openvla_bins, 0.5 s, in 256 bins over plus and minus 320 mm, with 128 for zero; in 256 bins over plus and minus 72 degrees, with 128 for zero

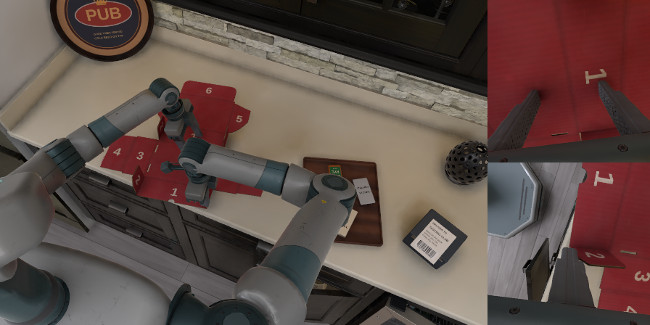R -116 118 1204, 1 52 85, 20 -83 51, 0. L -167 -59 1364, 24 55 80, 21 -84 51, 87. Base. Camera 1151, -1 -52 -85

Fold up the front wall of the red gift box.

133 104 132 128 128 128 0 128 128 128 128 128 128 176 128 128 128
